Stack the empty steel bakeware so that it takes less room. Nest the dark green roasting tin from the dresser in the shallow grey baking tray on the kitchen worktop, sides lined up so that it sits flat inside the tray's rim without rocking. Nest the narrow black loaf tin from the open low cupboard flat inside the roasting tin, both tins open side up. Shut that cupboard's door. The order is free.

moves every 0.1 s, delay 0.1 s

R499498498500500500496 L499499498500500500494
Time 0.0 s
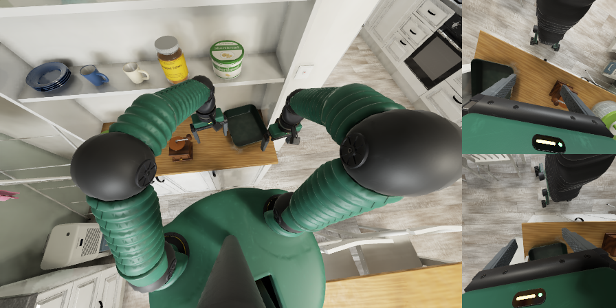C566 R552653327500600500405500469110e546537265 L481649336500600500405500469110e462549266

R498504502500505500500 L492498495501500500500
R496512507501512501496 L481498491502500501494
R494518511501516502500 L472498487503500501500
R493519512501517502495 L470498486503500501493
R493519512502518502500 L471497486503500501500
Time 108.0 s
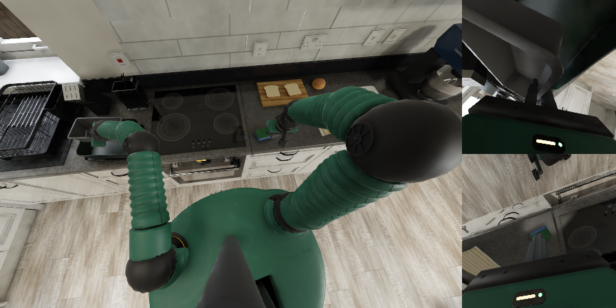C566 R552659343500597526400500499000e550538268 L324676351426564520502532405010e437602300

L503521505
L502519501
L502518499
L501518498
L501516499
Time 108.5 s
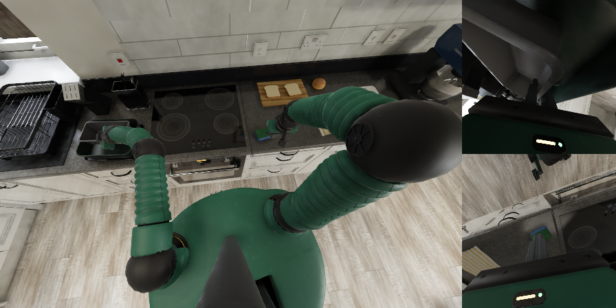C566 R552659343500597526400500499000e550538268 L325689353426564520502532405010e436613300

L501509499
hold
hold
hold
hold
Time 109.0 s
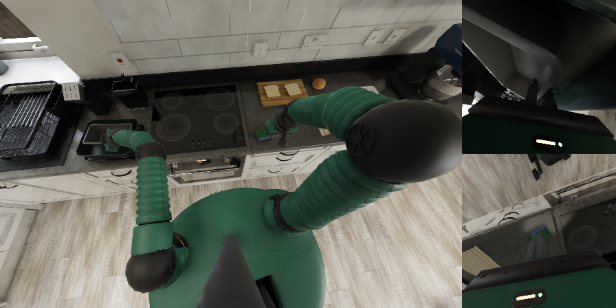C566 R552659343500597526400500499000e551538268 L325694353426564520501532405010e435618300

hold
L501498499
L502500499
L502502499
L501502499
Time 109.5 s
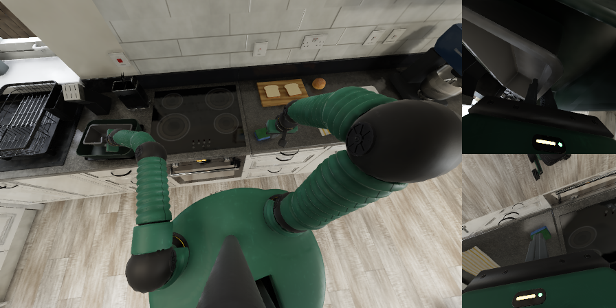C566 R552659343500597526400500499000e551538268 L325695353426564520501532405010e435618300

L501503499
L501503499502500501500
L501501499
hold
hold
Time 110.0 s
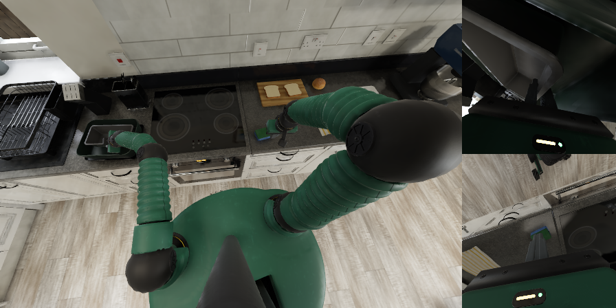C566 R552659343500597526400500499000e550538268 L325697353425563521501533406010e435620300

hold
hold
L501499499499500500520
hold
hold
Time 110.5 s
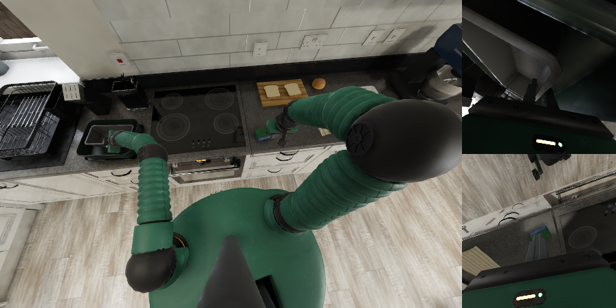C566 R552659343499597526400500499000e550538268 L325698354425563520501532405021e435621300

hold
L500495498
L500480493501500500500
L501465488
L502457485
